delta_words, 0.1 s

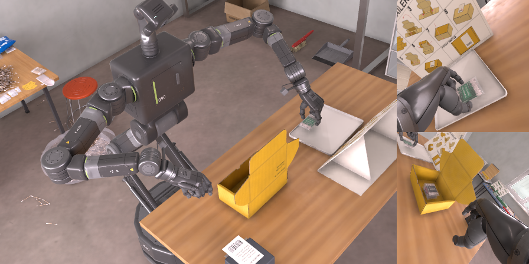R -135 1212 1042, 18 98 -2, 98 -18 -9, 39, tips 15 9 124, 15 84 125, 6 44 74, -10 40 66, -22 39 59. L 324 1328 1504, -5 100 5, -74 -7 67, 33, tips 15 -14 124, 15 -80 125, 6 -45 63, -10 -43 56, -22 -42 51. Base. Camera 1381, -8 66 74, 99 11 0

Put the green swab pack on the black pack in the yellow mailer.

R right 0 tipaway 0 close 1t500500500i500500500m500500500r500500500l500500499 L left 21 up 28 near 22 tipaway 0 close 15t501486498i501514498m500500500r500501500l501501501 B500500500
